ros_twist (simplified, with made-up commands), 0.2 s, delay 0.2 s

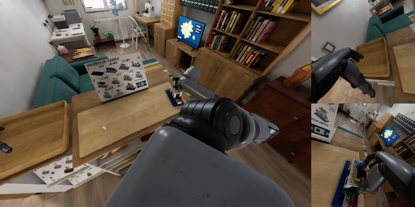R 261 -644 130, 7 4 -100, 52 -85 0, 16, tips 16 23 107, 26 67 108, 6 45 65, -14 43 57. L 597 108 312, 0 0 -100, -100 0 0, 96, tips 17 13 122, 29 -106 123, 6 -107 125, -18 -107 121. Base. Head -58 51. Camera 91 -65 657, 34 -53 -78, -85 -53 0

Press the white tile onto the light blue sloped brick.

right_twist: {linear: {x: 0.000, y: 0.000, z: 0.019}, angular: {x: 0.00, y: 0.00, z: 0.00}}
right_gripper: {position: 0.016}
right_thumb: {thumb_x: 0.000, thumb_y: -0.003, thumb_z: 0.005}
right_index: {index_x: 0.002, index_y: 0.002, index_z: 0.005}
right_middle: {middle_x: 0.000, middle_y: -0.006, middle_z: 0.017}
right_ring: {ring_x: 0.001, ring_y: -0.005, ring_z: 0.010}
left_twist: {linear: {x: 0.000, y: 0.000, z: 0.000}, angular: {x: 0.00, y: 0.00, z: 0.00}}
left_gripper: {position: 0.096}
left_thumb: {thumb_x: 0.000, thumb_y: 0.000, thumb_z: 0.000}
left_index: {index_x: 0.000, index_y: 0.000, index_z: 0.000}
left_middle: {middle_x: 0.000, middle_y: 0.000, middle_z: 0.000}
left_ring: {ring_x: 0.000, ring_y: 0.000, ring_z: 0.000}
cmd_vel: {linear: {x: 0.000, y: 0.000}, angular: {z: 0.00}}
head: {pan: 0.00, tilt: 0.00}
